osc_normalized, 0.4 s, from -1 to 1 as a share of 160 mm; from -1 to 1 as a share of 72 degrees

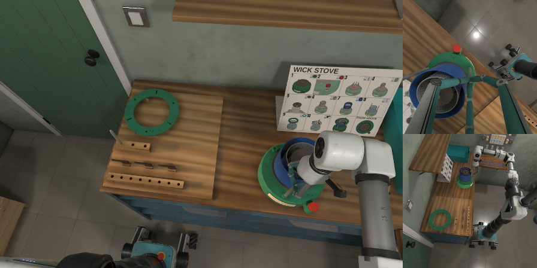R 358 -568 1086, 0 0 -100, -21 98 0, 3, tips 0 -7 199, 7 4 199, -7 4 199. Base. Camera 109 -331 1893, 44 10 -89, 14 -99 -4

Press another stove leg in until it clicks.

[-0.006, 0.007, -0.099, 0.000, 0.000, 0.000, 1.00, 0.000, 0.000, 0.000, 0.000, 0.000, 0.000, 0.000, 0.000, 0.000, 0.000, 0.000, 0.000]
